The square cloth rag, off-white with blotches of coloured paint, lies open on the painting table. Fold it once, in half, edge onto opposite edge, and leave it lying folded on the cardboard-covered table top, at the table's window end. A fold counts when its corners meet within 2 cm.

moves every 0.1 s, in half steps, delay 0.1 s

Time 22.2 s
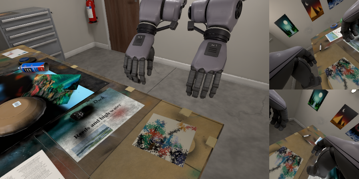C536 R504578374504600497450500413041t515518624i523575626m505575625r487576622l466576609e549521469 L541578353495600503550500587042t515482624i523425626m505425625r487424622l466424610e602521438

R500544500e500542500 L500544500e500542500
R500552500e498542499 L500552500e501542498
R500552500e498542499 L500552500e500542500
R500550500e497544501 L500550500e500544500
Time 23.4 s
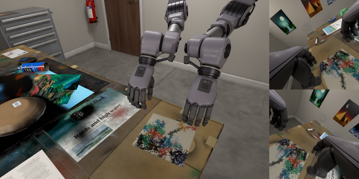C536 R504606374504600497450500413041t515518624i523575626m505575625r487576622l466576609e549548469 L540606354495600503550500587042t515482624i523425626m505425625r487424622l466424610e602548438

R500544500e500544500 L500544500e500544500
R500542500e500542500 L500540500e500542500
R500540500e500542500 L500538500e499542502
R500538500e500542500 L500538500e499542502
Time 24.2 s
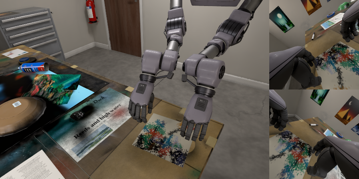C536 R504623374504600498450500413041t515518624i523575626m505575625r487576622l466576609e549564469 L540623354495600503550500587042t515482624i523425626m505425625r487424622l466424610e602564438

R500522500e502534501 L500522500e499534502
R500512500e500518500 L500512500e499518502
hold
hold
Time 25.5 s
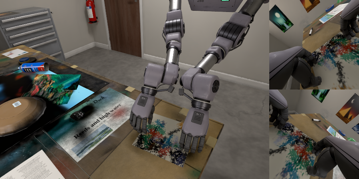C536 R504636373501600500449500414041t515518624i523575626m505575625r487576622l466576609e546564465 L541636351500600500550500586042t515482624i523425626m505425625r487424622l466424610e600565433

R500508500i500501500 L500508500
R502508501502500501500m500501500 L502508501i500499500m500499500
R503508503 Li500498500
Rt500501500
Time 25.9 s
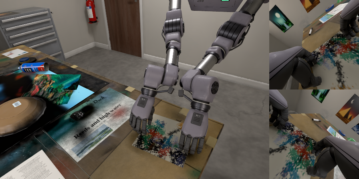C536 R504637372500600500449500414041t515518624i523574625m505574625r487576622l466576609e545563464 L540637351500600500550500586041t515482624i523427625m505426625r487424622l466424610e600564433

Li500497500
Ri500503500m500502500
R502510505t500502501m500502501 L503510503t499499501m500498501
R502512505 L503512503
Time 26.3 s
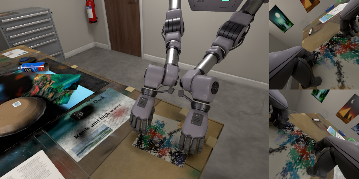C536 R504637372500600500449500414042t515518624i523574625m505575625r487576622l466576609e545563464 L540637351500600500550500586042t515483624i523425625m505426625r487424622l466424610e600564432

Li500498501
Rt500503500 Lt500497500i500500501
Ri500499501 Li500501500
Ri500499500
Rt500505499m500499500r500498500l500499500 Lt500496499i500503499m500501500r500502500
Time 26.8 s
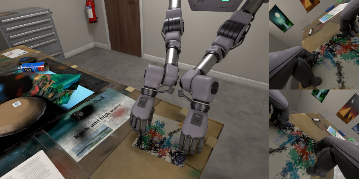C536 R504637372500600500449500414043t515517625i523576626m505575625r487576622l466576609e545562464 L540637351500600500550500587043t515483625i523424626m505425625r487424622l466424610e600563432

Rt500507499i500496500m500495500r500495500l501495500 Lt500493500i500505500m500505500r500505500l501503500
Ri500495500r500495500 Lt500494500
Rm500495500r500495500l501495500 Li500504500m500505500r500505500l501504500
Rt500504500i500495500m500495500r500495500l501495500 Lt501493499i500505500m500505500r500505500l501504500
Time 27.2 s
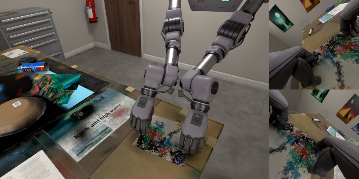C536 R504637372500600500449500414033t515523624i523572625m505570625r487570622l467571609e545562464 L540637351500600500550500587037t514481625i523429625m505430625r487429622l467427610e600563432

Ri500495500m500495500r500495500l501495500 Li500505500m500505500r500505500l501504500
Ri500495500m500495500r500495500l501495500 Li500505500m500505500r500505500l501504500
Rt500504500i500495500m500495500r500495500l501495500 Lt500495500i500505500m500505500r500505500l501505500
R505512509t500505500i500495500m500495500r500495500l501495500 Li500505500m500505500r500505500l501505500
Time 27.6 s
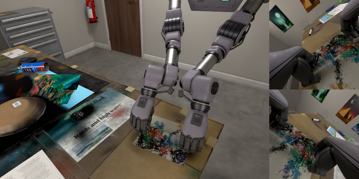C536 R504637372500600500449500414026t515524624i522567625m505564625r488564622l468565609e545562464 L540637350500600499550501587025t515475624i522434625m505436625r488436622l468433610e600563432

Ri500495500m500495500r500495500l501495500 Lt500496500i500505500m500505500r500505500l501506500
Rt500505500i499495500m500495500r500494500l501495500 Lt500495500i499505500m500505500r500505500l501506500
Rt501506500i499494500m500495500r500494500l501495500 Lt500495500i499505500m500505500r500505500l501506500
Ri499494500m500495500r501494500l501494500 Lt500494500i499506500m500505500r500505500l501506500
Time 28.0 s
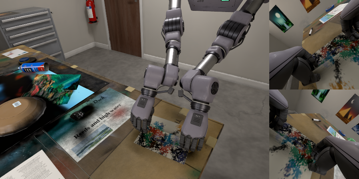C536 R504637372500600500449500414016t514528625i522561626m505558625r488557622l470558610e545562464 L540637350500600500550501587016t515472625i522439626m505443625r488442622l469440610e600563432

Rt501506500i499494500m500495500r501494500l501494500 Lt500494500i499506500m500505500r500505500l501506500
Rt500506500i499494500m500495500r501494500l501494500 Lt500494500i499506500m500505500r500506500l501507500
Rt500507500i499494500m500495500r501494500l501494500 Lt500494500i499506500m500505500r501506500l501507499
Rt500507499i499493499m500495500 Lt500493500i499507499m500505500r501506500l501506499
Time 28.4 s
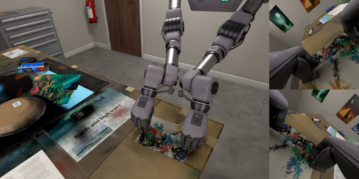C536 R504636371500600500450500414004t515534625i521554626m505551625r489550622l471551610e545562464 L540637350500600499550501587004t515466625i521446626m505449625r489449622l471448610e600563432

Rt500507500i499493499m500495500r500497499 Lt500493500i499507499m500505500
Rt501507500 Lt500493500
Rt501505499m500498499 Lt500495499i500503499m500502499
Rt501512496i499494498m500496498 Lt501489497i500506498m500504498
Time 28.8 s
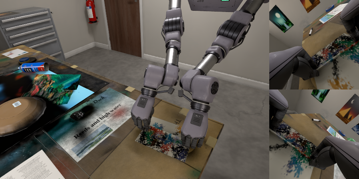C536 R504636371500600500449500414000t515536626i521550625m505549626r489547621l472549610e545562464 L540637350500600500550500587000t515464626i521450626m505452626r489453622l472452609e600563432

Rt502516495i499491497m500495498 Lt501485495i499508497m500505498
Rt502517495m500494498 Lt501483494i499509496
hold
hold
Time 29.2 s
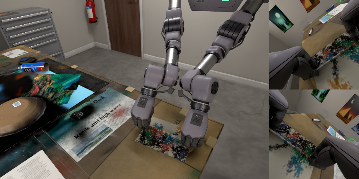C536 R504636371500600500449500414000t515536626i521550625m505548626r489547621l472549610e545562464 L540637350500600500550500587000t515463625i521449626m505452626r489453622l472452609e600563432

R503498508497500501500 L506498507497500501500
R502478505492500503500 L505478504493500506500
R494454493481500507500m500495497 L497452492485500513500m500505497
R484434477472500509500 L488432474479500521500
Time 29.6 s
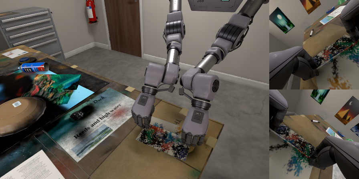C536 R504632372498600494450493414000t515536626i521550626m505548627r489547621l472549610e548569468 L540632350496600495550507586000t515462625i521449626m505452626r489453622l472452609e601570437

R474428462464498507500 L478428457475502526500
R471436454463496505500 L474436451476504529500
R467446447463496503500 L472446445477504531500
R467458447466496502500 L471458447481504531500
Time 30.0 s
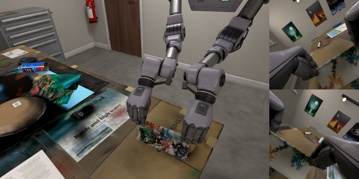C536 R498618361494595468452470418000t515537626i521550626m505548626r489547621l472549610e547569468 L534618340476595478548531582000t515462625i521449626m505451626r489453622l472452609e603570436

R479478468478496501500 L483478466489504519500
hold
R502504501498500499500
hold
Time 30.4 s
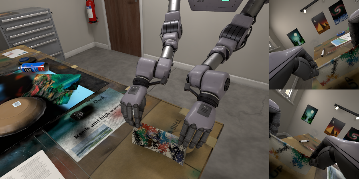C536 R495615357495591459453461420000t515537626i521550626m505548626r489547621l472549610e544567467 L531615336468591474546539580000t515462625i521449626m505451626r489453622l472452609e603567432

hold
hold
hold
hold
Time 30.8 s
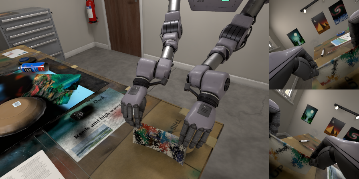C536 R495615357495591459453461420000t515537626i521550626m505548626r489547621l472549610e544566467 L531615336468591474546539580000t515462625i521449626m505451626r489453622l472452609e603567433

R506512516494496493500 L509514513502504510500
R514526533486492487500 L520526529505508518500
R524540548485490484500 L530540545508510521500
R526544554485490484500 L532542550508510521500
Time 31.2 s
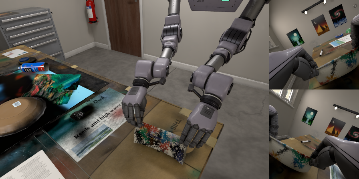C536 R498620362503588453454459421000t515537626i521550626m505548626r489547621l472549610e546576474 L534620341458588479546541579000t515462625i521449626m505451626r489453622l472452609e608576438

R527544552485490484500 L533544548506508520500
R528548555487492485500 L534548551505508518500
R528548555488492488500 L534550551503508517500
R525546551489492491500 L531546547502508514500
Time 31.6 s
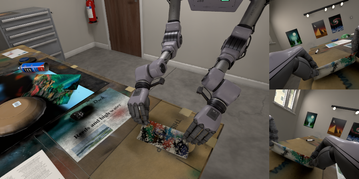C536 R504628372514583446454456422000t515537626i521550626m505548626r489547621l472549610e549585483 L540628350446583484545544578000t515462625i521449626m505451626r489453622l472452609e615585445

R521536540492494494500 L526536540501506512500
R519528535493496497500 L520528533500504509500
R512516521 L513516519
R503506508498500499500 L506506507
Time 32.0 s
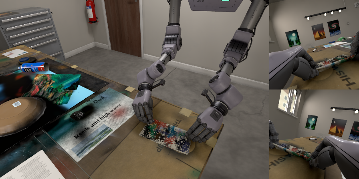C536 R509635381518579441456453424000t515537626i521550626m505548626r489547621l472549610e552592494 L545635359440579486544547576000t515462625i521449626m505451626r489453622l472452609e623593453

hold
Lt501486496i499509497
Rt501513496i499493497m500496498
R500500500t501510497i500494498
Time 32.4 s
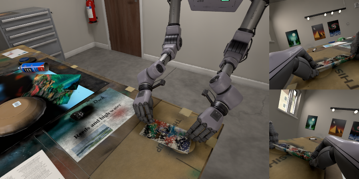C536 R509635380519579441455453424000t515537626i521550626m505548626r489547621l472549610e552592494 L545635359440579487544547576000t515462625i521449626m505451626r489453622l472452609e623593453

hold
Rt501507498i500496499m500499499r500502501l500502500 Lt501489496i500506498m500502498r500498500l500498501
Rt500501498i501508501m500507499r499511502l499506500 Lt501498498i500497500m500494499r499490501l499495500
Rt500495499i501512500m500509498r499514501l497512500 Lt501506499i501490500m500491498r499487500l497486501
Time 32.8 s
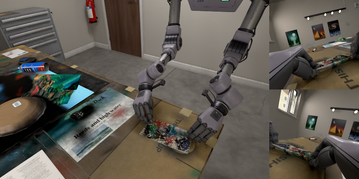C536 R509635380519579441455453424000t515537625i521551626m505550626r489550622l471551610e552592494 L545635359440579487544547576000t515462625i521449626m505450626r489450622l471450609e623593453

Rt500493499i501514501m500514500l497512500 Lt500508500i501486500m500486500l498488500
Rt500492500m500511500r499507499l498507500 Lt500509500i501487499m500489500r499493499l499493500
Ri501505499r500505499l499506500 Lt500504500i501493499m500493501r499494500l499495500
Rm500502500 Lt500503500i500498500m500498500l499496500
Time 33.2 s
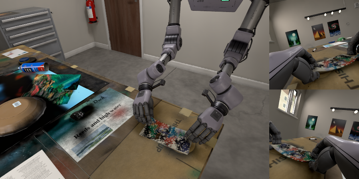C536 R508635380519578441455453424017t515531624i522564627m505563625r488562622l469562610e552592494 L545635359440579487544547576018t515469624i522436625m505437625r488439622l469439609e623593453

Rt500497500
hold
Rt500497501
R504502511502500496500 L507500508503500499500t500502500
R507502523505498494500 L516500518507502499500
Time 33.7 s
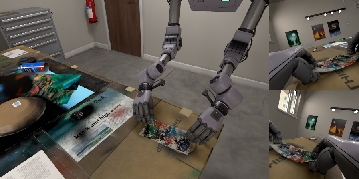C536 R509635381519579441455454424019t515530624i522564625m505564625r488564621l468565610e552593495 L545635359440579487544546577020t515471624i522435626m505436625r488435622l468435610e623593453

R509500537506498492500 L528500526510502498500
R508496545506498492500 L536496527512502499500t500500501
R496482553510500493500t499497500 L549482522511500496500
R478464558513500495500t499500500 L561464510510500493500t500499500
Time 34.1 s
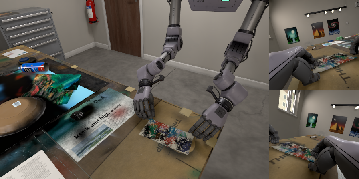C536 R510634390524580446453461421021t515528625i522564625m505564625r488564621l468565610e554596502 L553634365441581494546540580021t515471625i522435626m505436625r488435622l468435610e628596459

R460442554519502498500t500502500 L565444492511498485500
R445426547524504500500 L568426476513496477500
R442424535525504503500 L559424468511494476500
R444432525521504503500 L550432463508496482500
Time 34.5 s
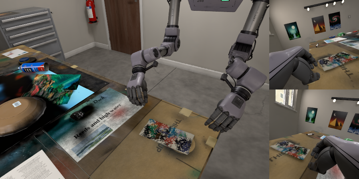C536 R500620401523588458451473417020t515529625i522564625m505564625r488564621l468565610e549597504 L567620362452588499548527584020t515471624i522435626m505436625r488435622l468435610e633597456

R462456516513502501500 L533456476506498487500
R484482506
R497498501
hold
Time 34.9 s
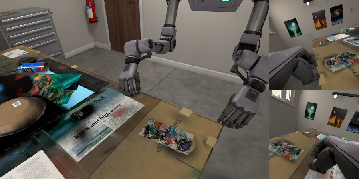C536 R495615403522590463451478416019t515530625i522564625m505564625r488564621l468565610e545596503 L572615359457591501548522585020t515471624i522435626m505436625r488435622l468435610e634596451

hold
hold
hold
R501500498 L499500497
hold
